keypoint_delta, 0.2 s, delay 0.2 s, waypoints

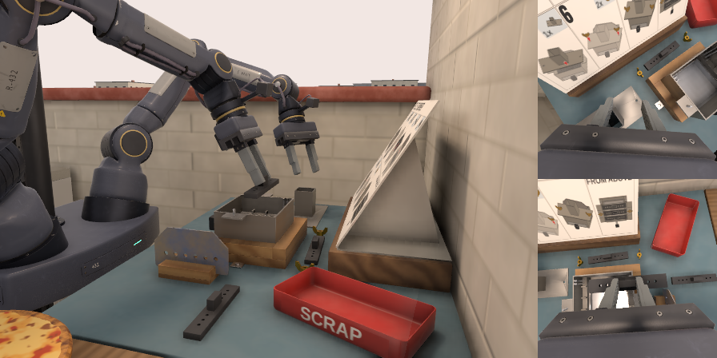R -14 145 755, 44 89 -14, -29 0 -96, 30. L 96 171 1001, 25 89 -38, -84 0 -55, 50. Camera 1154, 0 20 98, 100 -1 0

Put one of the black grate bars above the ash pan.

R503526565493500474511500530 L499500500503500499502500501
